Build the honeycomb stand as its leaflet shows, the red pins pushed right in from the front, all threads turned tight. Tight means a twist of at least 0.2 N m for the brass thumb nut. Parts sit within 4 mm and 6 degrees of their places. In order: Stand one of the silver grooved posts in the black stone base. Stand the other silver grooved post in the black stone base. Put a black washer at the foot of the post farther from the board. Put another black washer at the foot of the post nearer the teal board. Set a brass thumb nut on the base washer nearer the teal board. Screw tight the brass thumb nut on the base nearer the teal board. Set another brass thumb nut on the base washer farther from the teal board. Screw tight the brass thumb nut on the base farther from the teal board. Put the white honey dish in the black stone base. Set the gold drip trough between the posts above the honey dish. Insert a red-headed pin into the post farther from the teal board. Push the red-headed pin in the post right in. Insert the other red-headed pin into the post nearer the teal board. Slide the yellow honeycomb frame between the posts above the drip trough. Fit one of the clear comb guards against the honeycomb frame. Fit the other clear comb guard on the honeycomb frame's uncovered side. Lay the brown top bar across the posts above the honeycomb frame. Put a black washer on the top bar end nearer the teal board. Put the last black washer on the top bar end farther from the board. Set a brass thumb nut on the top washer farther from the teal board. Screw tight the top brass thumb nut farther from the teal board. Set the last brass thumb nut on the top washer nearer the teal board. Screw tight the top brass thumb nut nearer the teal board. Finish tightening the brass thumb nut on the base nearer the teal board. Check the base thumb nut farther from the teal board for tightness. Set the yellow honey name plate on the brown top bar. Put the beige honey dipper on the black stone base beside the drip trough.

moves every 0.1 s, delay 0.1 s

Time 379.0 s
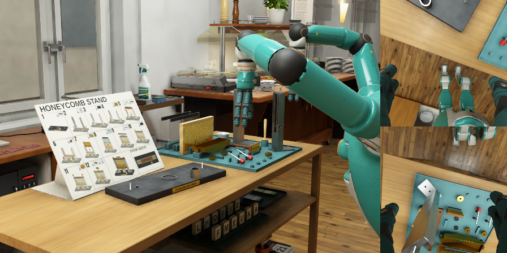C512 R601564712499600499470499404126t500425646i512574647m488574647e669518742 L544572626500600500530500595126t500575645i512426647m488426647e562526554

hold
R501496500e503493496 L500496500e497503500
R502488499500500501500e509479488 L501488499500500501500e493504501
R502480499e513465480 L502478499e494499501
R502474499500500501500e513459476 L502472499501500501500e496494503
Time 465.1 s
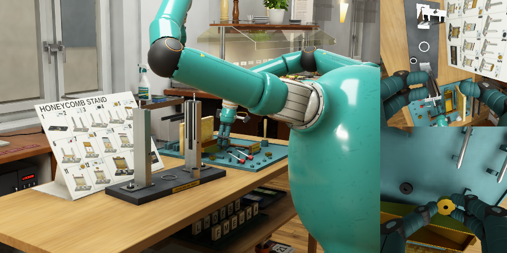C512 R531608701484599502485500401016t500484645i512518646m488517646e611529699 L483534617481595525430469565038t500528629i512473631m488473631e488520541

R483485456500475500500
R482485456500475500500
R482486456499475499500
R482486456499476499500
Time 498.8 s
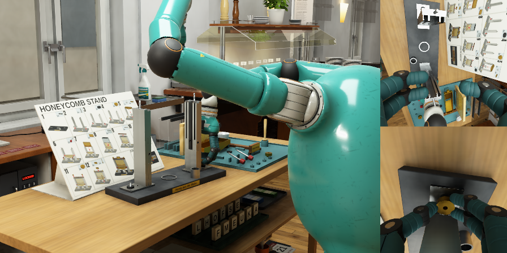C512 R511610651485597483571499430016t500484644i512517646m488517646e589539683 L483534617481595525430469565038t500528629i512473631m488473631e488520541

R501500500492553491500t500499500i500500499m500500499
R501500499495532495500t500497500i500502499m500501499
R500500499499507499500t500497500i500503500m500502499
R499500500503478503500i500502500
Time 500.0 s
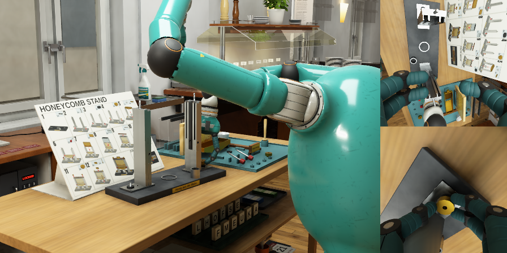C512 R511610650485597483599515498018t500482645i512517646m488517645e590543683 L483534617481595525430469565038t500528629i512473631m488473631e488520541

R500500501493545492500 Le501497498
R500500501492555491500t500516493i500488496
R501500500492556491500t500512496i500491497m500490497
R501500500492557491500t500503499i500497499m500496499
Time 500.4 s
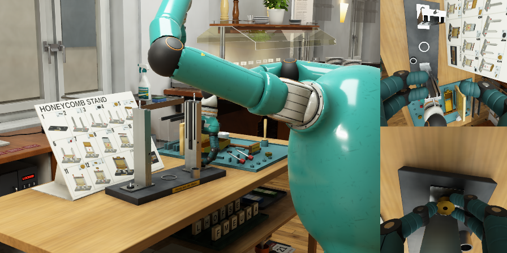C512 R511610651485597484571499430017t500483644i512516646m488518646e589539682 L483534617481595525430469565038t500528629i512473631m488473631e489520540

R501500499492553492500t500499500i500501500m500500499
R500500499495533495500t500497500i500503500m500501499
R500500500499507498500t500497500i500503500m500502499
R500500500503478503500
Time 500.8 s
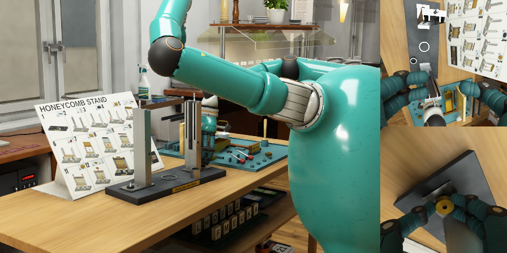C512 R511610651485597484530489405022t500480644i512519646m488519646e589537682 L483534617481595525430469565038t500528629i512473631m488473631e489520540

R499500500506455507500m500501500
R499500500508445509500
R500500499508443510500t500502501i500498501m500498501
R500500499508443509500i500501501
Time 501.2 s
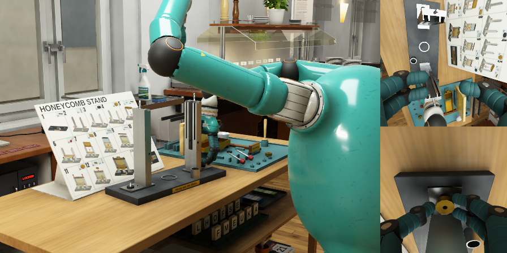C512 R511610650485597483588505452023t500480644i512520646m488520646e589541683 L483534617481595525430469565038t500528629i512473631m488473631e488520540

R499500500508448509500t500502501m500497501
R500500500505468506500t500508497i500494498m500495498
R500500500501493501500t500516493i500485495m500488496
R500500500497522496500t500519491i500483493m500486494
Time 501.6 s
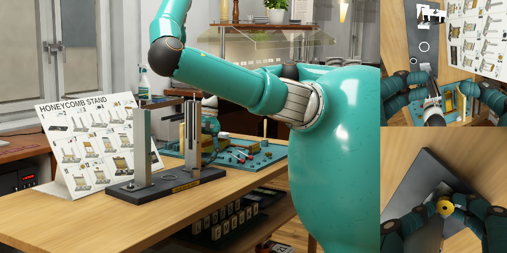C512 R511610650485597483599515498019t500482645i512519646m488517646e589542683 L483534617481595525430469565038t500528629i512473631m488473631e488520540

R500499500494545493500t500516493i500486495m500489496
R500499501492555491500t500511496i500490497m500493498
R501499501491556491500t500507498i500493498m500495499e500490498
R501499500492557491500t500502499i500497499m500498499
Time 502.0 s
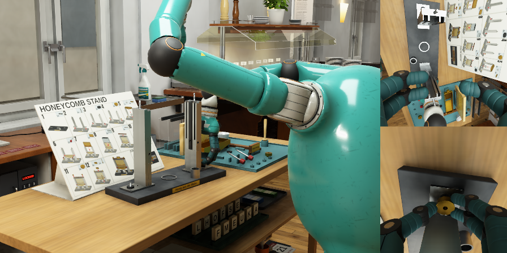C512 R511610651485597483571499430018t500483644i512519646m488517646e589539683 L483534617481595525430469565038t500528629i512473631m488473631e489519540

R501500500492553491500t500499500i500500499m500500499
R501501500495533495500t500498500i500502500m500501500
R501500500498512498500t500498500i500503500m500502500
hold
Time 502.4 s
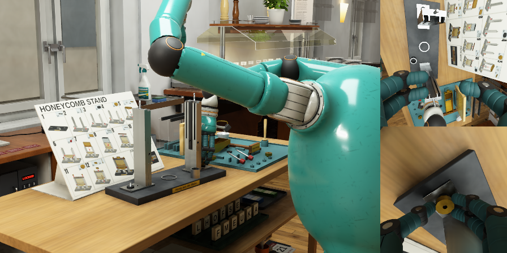C512 R511610651484597484528489405021t500480644i512519646m488518646e589537682 L483534617481595524430469565038t500528629i512473631m488473631e489519540

Ri500501500
R500500500501496501500
R500500500504476504500
R499501500507454507500
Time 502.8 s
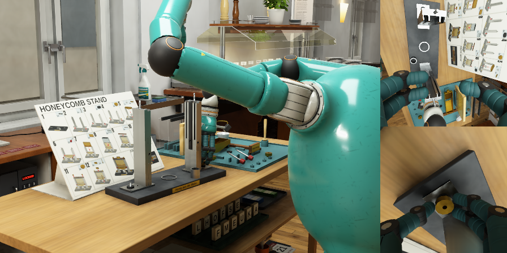C512 R511610651484597484542492410024t500479644i512521646m488519646e589537682 L483534617481595525430469565038t500528629i512473631m488473631e489519540

R499501499508445509500m500501500
R499500499508443509500t500502501i500497500m500498500
R500499500508443509500t500501500i500498500
R500499499508447509500t500510497i500492498m500492498
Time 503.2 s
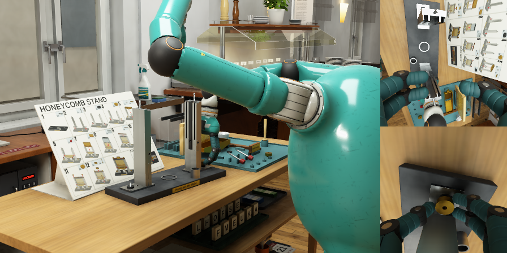C512 R511610650485597483592508462023t500480645i512520646m488519646e589540683 L483534617481595525430469565038t500528629i512473631m488473631e489519540

R500500499505468506500t500519492i500485495m500485495
R500500500501493501500t500519491i500484494m500485494
R500500501497522496500t500518493i500486495m500486495
R500500501494545493500t500516494i500488496m500487496
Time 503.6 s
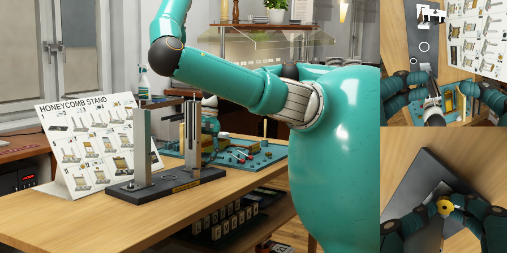C512 R511610650485597483599514494016t500483644i512517645m488515645e590542683 L483534617481595525430469565038t500528629i512473631m488473631e489519540

R500500501492555491500t500513495i500491497m500490497
R501500501491556491500t500507498i500495499m500494498
R501500500491557491500t500502499i500498499m500497499
R501500500492553491500t500499500i500500499m500500499e499489498
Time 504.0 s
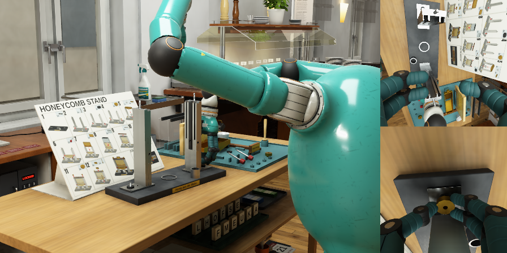C512 R511610651484597483563497423016t500484644i512518646m488517646e589540683 L483534617481595525430469565038t500528629i512473631m488473631e489519540

R501500499495533494500t500498500i500502499m500501499
R500500499499507499500t500497500i500503500m500502499
R500499500503478504500i500502500
R500500500506455507500
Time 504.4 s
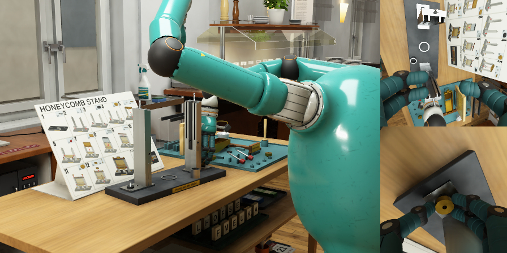C512 R511610650484597484535490407022t500480644i512520645m488518646e589537682 L483534617481595525430469565038t500528629i512473631m488473631e488520540

R499500500508445509500
R499500499509443509500t500502501i500498501m500502501
R500500499509443509500t500498501
R500500499508447509500i500497501
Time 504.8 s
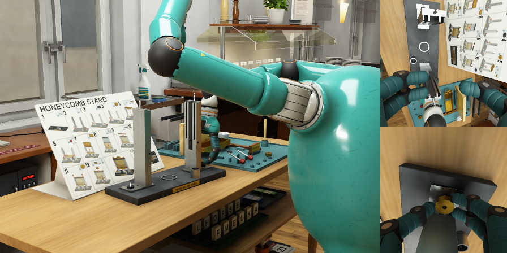C512 R511610650485598484592508462023t500480645i512520646m488520646e589540683 L483534617481595525430469565038t500528629i512473631m488473631e488520540

R500500500504468505500t500508497i500494498m500493498
R500500501501493501500t500519493i500487495m500485495
R499500500497522497500t500525488i500482492m500480492
R500500500493545493500t500518493i500487495m500488496
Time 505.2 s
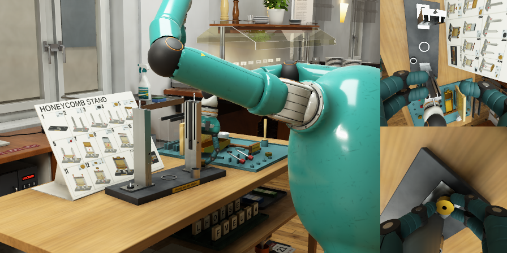C512 R511610650485597484598513486018t500482644i512517646m488517645e589542683 L483534617481595525430469565038t500528629i512473631m488473631e488520540

R501500500492555491500t500513495i500489496m500490497
R501500500492557491500t500509497i500492498m500493498
R501500500492557491500t500503499i500497499m500497499
R501500500492553491500t500499500i500501500m500500499
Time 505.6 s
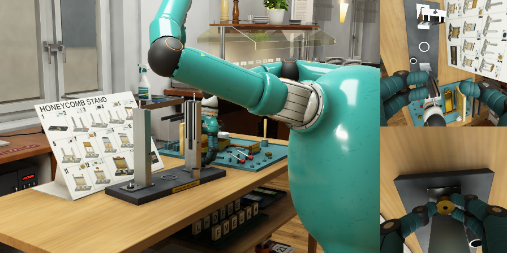C512 R511610651484597484555495416018t500482644i512518646m488518646e589539683 L483534617481595525430469565038t500528629i512473631m488473631e488520540

R500500499494533494500t500498500i500502499m500501499
R500500499498507499500t500498500i500503500m500501499
R500500500503478504500i500502500
R500500500507455507500m500501500
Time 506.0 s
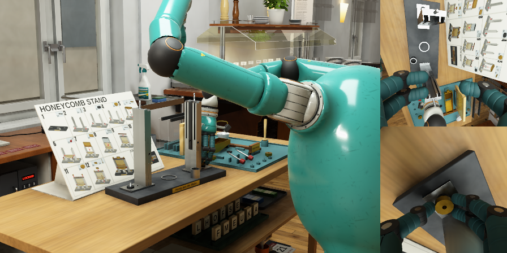C512 R511610650485597483535489407023t500480644i512519646m488519645e589538682 L483534617481595525430469565038t500528629i512473631m488473631e488520540

R499500500508445509500
R499500499508444509500t500502501i500498501m500499501
R499500500509444509500i500497501m500498501
R500499499508447509500t500500501i500500501m500501501
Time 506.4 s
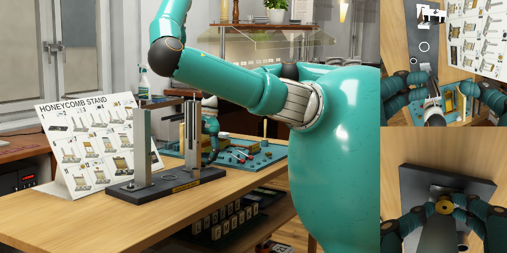C512 R511610650485597484595510471022t500480645i512519647m488519646e589542683 L483534617481595525430469565038t500528629i512473631m488473631e488520540

R500500500505467506500t500505498i500496498m500497499
R500500500501493501500t500512495i500489496m500491497
R500500500497522496500t500514494i500488495m500490496
R500500501493545493500t500509496i500492497m500494498e499491498
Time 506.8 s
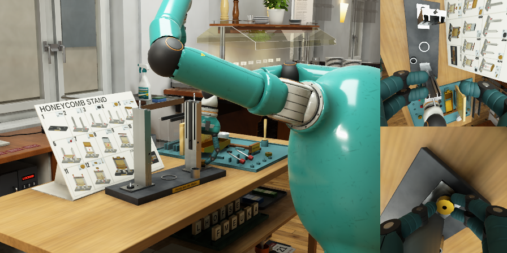C512 R511610650485598484598513485018t500482644i512518646m488516645e589542683 L483534617481595525430469565038t500528629i512473631m488473631e488520540

R500500501492555491500t500510496i500491497m500494498
R501500501492557491500t500507498i500493498m500495499
R501500500492557491500t500502499i500498499m500498499
R501500500492553491500t500499501i500501500m500500499
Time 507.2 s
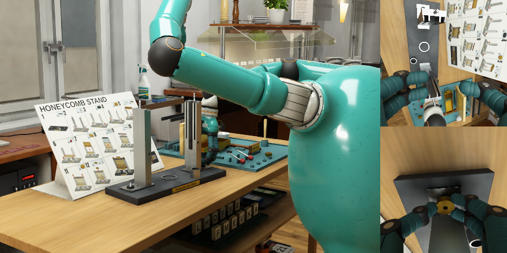C512 R511610651485597484554495416017t500483644i512518646m488517646e589538682 L483534617481595525430469565038t500528629i512473631m488473631e488520540

R501500499495533495500t500497500i500502500m500501499
R500499499498511498500i500502500m500501499
Rm500501500
hold
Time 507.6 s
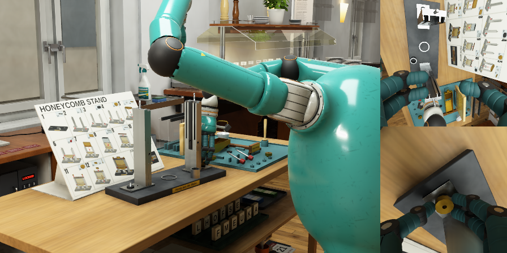C512 R511610650485597484527488405022t500480644i512520646m488518645e589537682 L483534617481595525430469565038t500528629i512473631m488473631e488520540

R500500500500496501500
R500501500503476504500
R500501500507455508500
R499500499508445509500
